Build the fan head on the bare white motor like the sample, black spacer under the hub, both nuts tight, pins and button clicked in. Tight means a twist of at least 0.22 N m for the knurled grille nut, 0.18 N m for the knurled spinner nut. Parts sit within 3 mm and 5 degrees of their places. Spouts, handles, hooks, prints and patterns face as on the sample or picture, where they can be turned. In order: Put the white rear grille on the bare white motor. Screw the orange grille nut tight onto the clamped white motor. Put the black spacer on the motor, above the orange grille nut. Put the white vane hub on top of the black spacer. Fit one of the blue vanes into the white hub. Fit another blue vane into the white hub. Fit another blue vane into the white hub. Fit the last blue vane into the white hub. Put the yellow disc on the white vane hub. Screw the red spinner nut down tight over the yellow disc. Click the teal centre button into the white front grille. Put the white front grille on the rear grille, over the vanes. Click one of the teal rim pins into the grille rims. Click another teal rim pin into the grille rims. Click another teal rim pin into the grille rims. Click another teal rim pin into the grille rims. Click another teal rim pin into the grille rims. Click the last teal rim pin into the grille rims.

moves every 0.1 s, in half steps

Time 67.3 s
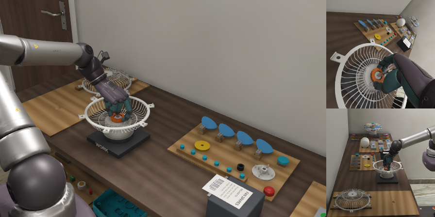C531 R467661505500600502589501454038t514520624i525572626m506573625r490543556l478542551e393581445

R499500498496632500500
R499500498496622502500
R499500498496606502500
R499500498498576501500
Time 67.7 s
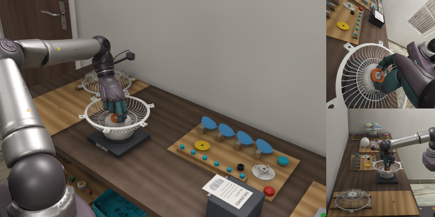C531 R467661505501600501538501407038t514520624i525572626m506573625r490543556l478542551e404591458

R499500498498544501500
hold
hold
hold
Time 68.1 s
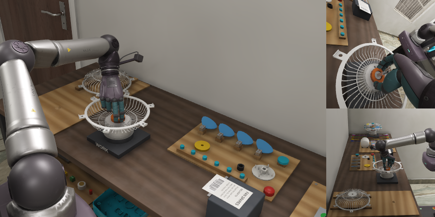C531 R467661505501600501519500402038t514520624i525572626m506573625r490543556l478542551e408593461

R499500498498500501500
hold
Rt505517497i498490498m500493498
Rt502506499i499497499m500498499
Rt500499500i500501500m500501500
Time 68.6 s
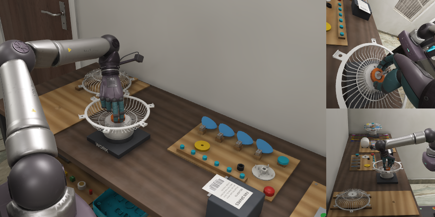C531 R467661505500600500519500402039t514519624i524573626m506574625r490543556l478542551e408593461

Rt500497500i500503500m500503500
Rt500495500i500504500m500505500
Rt500491500i500510500m500509500r500498504l500499504
Rt501494500i500507500m500506500r500499503l500499503
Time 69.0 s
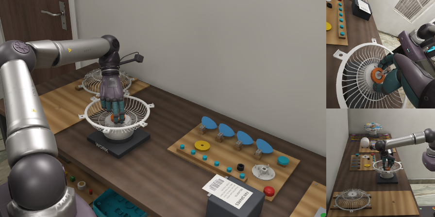C531 R467661505500600500519500402055t514512624i524581626m506582625r490541558l478541553e408593461

Rt501497500m501502500r500498506l501498505
R499496498500496500500i499500500r500499504l500500503
R499494498500476500500l500501503
R501490497500448500500t500501500r500500502l500500502
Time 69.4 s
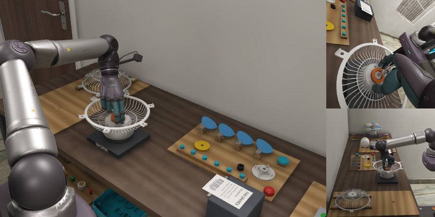C531 R467661505500600500522500403057t515511624i524583626m507582625r490540562l478540556e408593461

R500490496500416500500r500500502e441472455
R500492496500392500500r500500502e428460437
R498496496500380500500r500500502l501500501e428450423
R501496497500374500500r500500502
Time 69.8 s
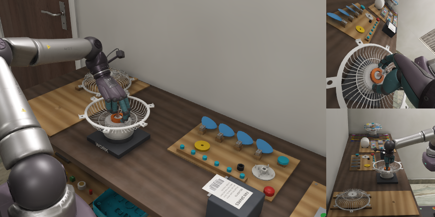C531 R467660505500600500576500435056t515511624i524583626m507582625r490540565l478540558e398586452

R501498497499372498500
R501498497501370497500l500499501
R498498496501370497500
R498498496502370499500
